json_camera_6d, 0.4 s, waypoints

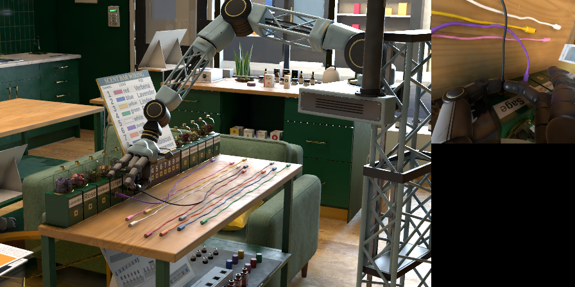R -276 154 2234, -26 93 -27, -33 -35 -88, 3, tips 0 -15 159, 30 98 175, 0 11 161, -30 117 164. Base. Camera 1569, 2 -98 -22
{"arm": {"position": [-0.276, 0.154, 2.234], "rotation": [0.907, 0.137, -0.399, -0.332, -0.351, -0.875], "gripper": 0.003, "thumb": [0.000, -0.015, 0.159], "index": [0.030, 0.098, 0.175], "middle": [0.000, 0.011, 0.161], "ring": [-0.030, 0.117, 0.164]}, "base": [0.000, 0.000, 0.000]}

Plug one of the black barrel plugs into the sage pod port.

{"arm": {"position": [-0.279, 0.155, 2.236], "rotation": [0.904, 0.119, -0.410, -0.349, -0.346, -0.871], "gripper": 0.000, "thumb": [0.000, 0.003, 0.147], "index": [0.030, 0.095, 0.176], "middle": [0.000, -0.014, 0.143], "ring": [-0.030, 0.109, 0.169]}, "base": [0.001, 0.000, 0.000]}
